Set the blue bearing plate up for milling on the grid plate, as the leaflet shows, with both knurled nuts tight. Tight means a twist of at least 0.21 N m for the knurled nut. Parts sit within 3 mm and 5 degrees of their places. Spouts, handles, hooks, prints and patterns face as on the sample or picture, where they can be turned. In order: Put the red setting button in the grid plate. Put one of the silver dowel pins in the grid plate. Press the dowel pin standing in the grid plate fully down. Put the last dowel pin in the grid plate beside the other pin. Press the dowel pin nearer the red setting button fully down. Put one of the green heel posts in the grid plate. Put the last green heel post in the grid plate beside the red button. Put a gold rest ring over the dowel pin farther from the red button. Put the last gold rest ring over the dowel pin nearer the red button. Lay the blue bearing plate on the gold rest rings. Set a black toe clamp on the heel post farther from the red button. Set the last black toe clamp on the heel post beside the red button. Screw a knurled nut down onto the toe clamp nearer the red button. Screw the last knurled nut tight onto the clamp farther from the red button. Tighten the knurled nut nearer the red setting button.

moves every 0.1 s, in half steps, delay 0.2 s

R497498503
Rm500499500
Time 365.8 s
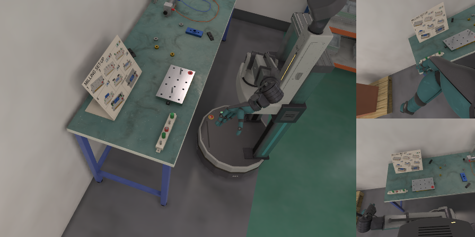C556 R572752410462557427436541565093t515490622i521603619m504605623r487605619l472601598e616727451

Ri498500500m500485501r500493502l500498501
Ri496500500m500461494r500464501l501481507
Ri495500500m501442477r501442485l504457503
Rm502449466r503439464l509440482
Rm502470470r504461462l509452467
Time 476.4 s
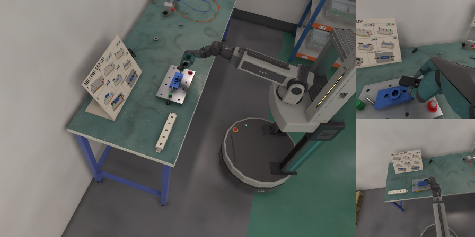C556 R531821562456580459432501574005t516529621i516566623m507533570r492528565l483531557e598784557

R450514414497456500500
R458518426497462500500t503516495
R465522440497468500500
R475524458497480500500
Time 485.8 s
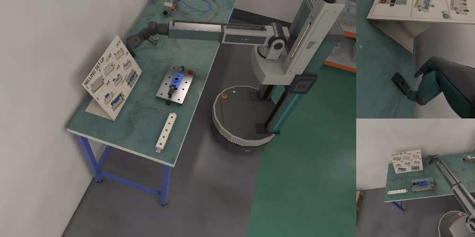C556 R447841617472587541419501441019t515521622i515574623m506536587r492531578l482532570e507794616

R500500503
hold
hold
R501500502500498500500
hold
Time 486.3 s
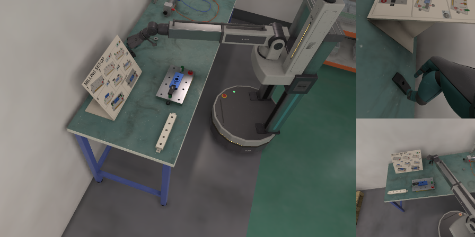C556 R447841617472587540419501441019t515521622i515574623m506536587r492531578l482532570e507794616

hold
hold
R495522507
R492546512
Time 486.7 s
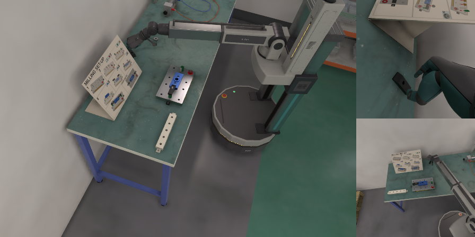C556 R448841617471587540419501441019t515521622i515574623m506536587r492531578l482532570e508794617

R492548512
R495536510
R497518505
R500504503
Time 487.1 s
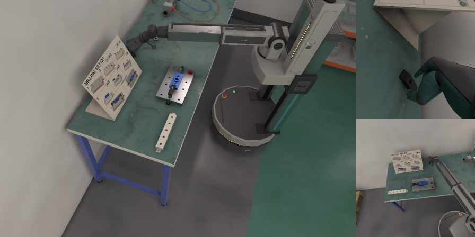C556 R446849619471587540419501441019t515521622i515574623m506536587r492531578l482532570e506801618

R501500502
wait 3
R500500500
hold
hold
Rt500501500i500495500
R498502501t500505500i501491499
Rt500508500i501489499
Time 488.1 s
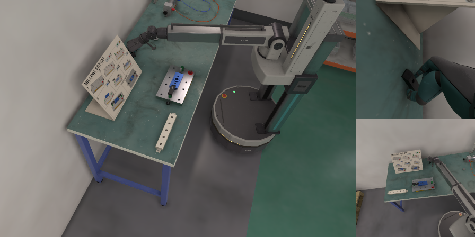C556 R446851619471587540419501441019t515521622i515574623m506536587r492531578l482532570e506803619

Rt500511500i501489498
Rt501511500i500503500
Rt501503499i500499500
Rt503509496i502491498m500499496r500499496l501499497
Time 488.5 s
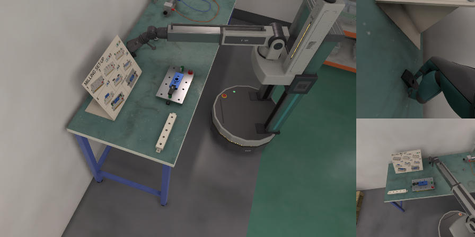C556 R446851619471587540419501441010t514526622i515564622m506536587r492531578l482532570e506803619

Rt503512495i503480496m500498496l502499496
Rt502511496i502484496m500498496r500499496
Rt502506498i501492498m500498496r500499496l502500496
R500500500t501506498i500496499m500498496r500499496l501499496
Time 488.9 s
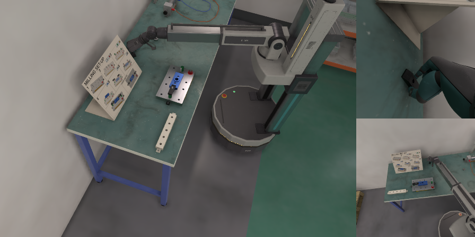C556 R446851619471587540419501441007t514528621i516565623m506535584r492531576l482531568e506803619

R501492502t502507498m500499496r500499496l501499496
R501482502500502500500i500497499m500499496r500499496l501499496
R507458496500510500500m501499496r500499496
R521434488500518500500t500507498m501499496r500499496l501500498
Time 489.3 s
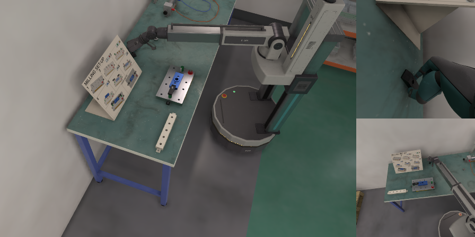C556 R446851619471587540419501441007t515526621i516564622m506533579r492529572l483530563e506803619

R546426471500524500500t500509498i501494499m500499496r500499496l500501498
R567430459500526500500t500510497i501491498m500500496r500500496
R583442453500528500500t500512497i501489498l500501498
R589454448500530500500t501513496i502487497m500500497r500500497
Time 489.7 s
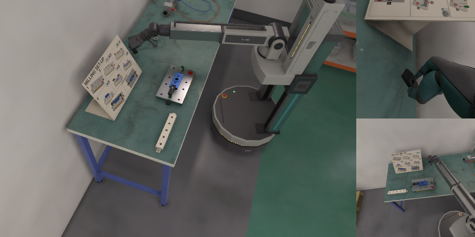C556 R452838616476587543413501451007t515526621i515564622m507532575r492528568l483530559e511792612

R593466445500530500500t501515495i502486496r500500497
R595472445502530499500t501516495i502485496m500500498
R597480444500530497500
R597484444499530498500
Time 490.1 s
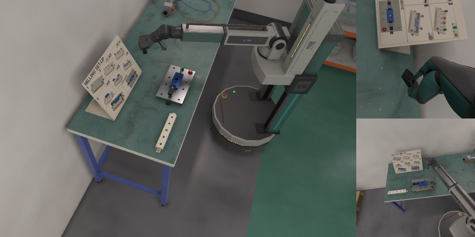C556 R471828605486587547404500471006t515527621i516564622m507532571r492528565l483531557e529783596

R597488444502530499500
R598492443500530497500
R598498443500530497500
R597502444500530497500
